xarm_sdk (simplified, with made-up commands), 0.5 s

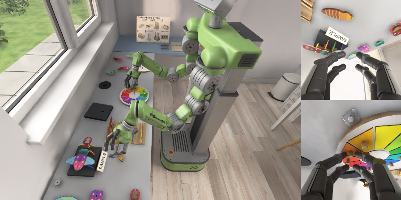R 518 -158 45, 31 44 -84, -82 57 0, 17, tips 18 -16 147, 18 17 146, -18 12 146, -18 -12 145. L 529 457 155, 50 40 -77, -61 79 0, 25, tips 18 21 146, 18 -21 147, -18 -20 147, -18 20 147. Base. Camera 355 803 840, -1 -72 -70, -100 0 2
right.set_servo_cartesian([518.4, -158.0, 44.8, -180.0, 32.8, -124.7])
right.set_gripper_position(115)
right.move_thumb(18.3, -16.5, 146.6)
right.move_index(18.4, 16.6, 146.4)
right.move_middle(-18.4, 12.0, 145.5)
right.move_ring(-18.4, -12.0, 145.5)
left.set_servo_cartesian([528.7, 456.7, 154.6, 179.8, 39.8, -142.2])
left.set_gripper_position(171)
left.move_thumb(18.3, 20.6, 146.4)
left.move_index(18.4, -20.8, 146.8)
left.move_middle(-18.4, -20.3, 146.7)
left.move_ring(-18.4, 20.0, 146.7)
base.move(0.0, 0.0, 0.0)

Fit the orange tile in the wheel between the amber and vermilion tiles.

right.set_servo_cartesian([522.3, -159.5, 66.7, -180.1, 32.7, -126.3])
right.set_gripper_position(246)
right.move_thumb(18.3, -27.2, 146.6)
right.move_index(18.4, 28.8, 146.3)
right.move_middle(-18.4, 25.0, 146.5)
right.move_ring(-18.4, -25.0, 146.4)
left.set_servo_cartesian([528.9, 456.6, 154.6, 179.8, 39.8, -142.2])
left.set_gripper_position(172)
left.move_thumb(18.3, 20.8, 146.4)
left.move_index(18.4, -21.1, 146.9)
left.move_middle(-18.4, -20.6, 146.9)
left.move_ring(-18.4, 20.3, 146.8)
base.move(-0.1, 0.2, 0.0)
